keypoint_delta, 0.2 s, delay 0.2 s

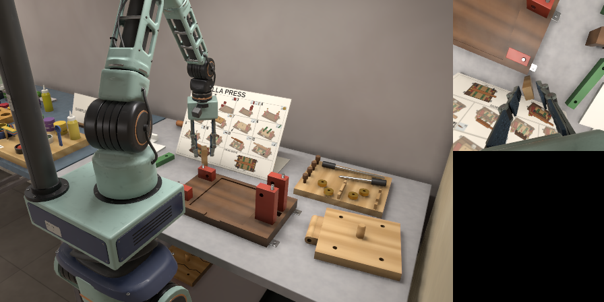R -77 557 1101, 0 100 0, -99 0 -11, 41. Base. Camera 1500, 0 45 89, 100 0 0

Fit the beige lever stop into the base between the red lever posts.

R500500500460499495540499505
